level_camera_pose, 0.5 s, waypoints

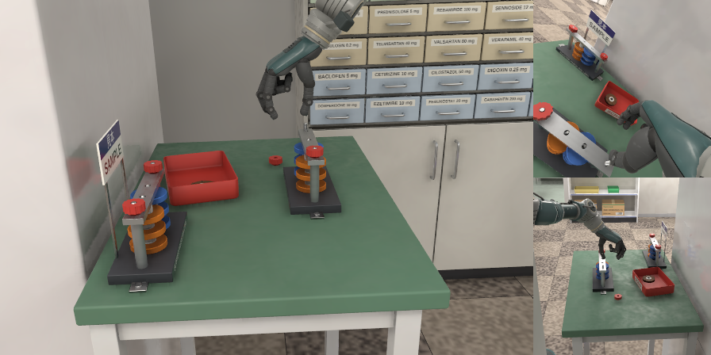R 35 258 998, 1 100 0, -99 1 -12, 44, tips 15 17 124, 24 76 125, 7 76 125, -10 41 64, -21 40 58. Camera 406, -1 37 93, 100 3 0
R509565500501600500401501488044t500500500i500500500m500500500r500500500l500500500

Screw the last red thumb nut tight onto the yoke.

R503589523501600501406501466044t499500500i500499500m500501499r500499501l500500502
